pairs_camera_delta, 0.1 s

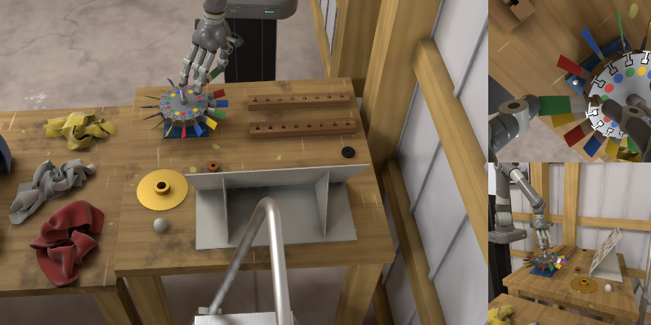R -99 -275 1626, -8 73 68, -61 50 -61, 68, tips 0 -45 176, 30 95 176, 0 46 178, -30 95 177. Base. Camera 1217, -3 -63 -77

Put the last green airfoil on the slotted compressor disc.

position x=-16 y=+11 z=+10 rotation rx=+0.1 ry=+2.5 rz=+3.8 grip=-15 thumb thumb_x=+0 thumb_y=+13 thumb_z=-2 index index_x=+0 index_y=+0 index_z=+0 middle middle_x=+0 middle_y=-19 middle_z=-3 ring ring_x=+0 ring_y=+0 ring_z=+0 | base forward=+0 left=+0 turn_left=+0.0
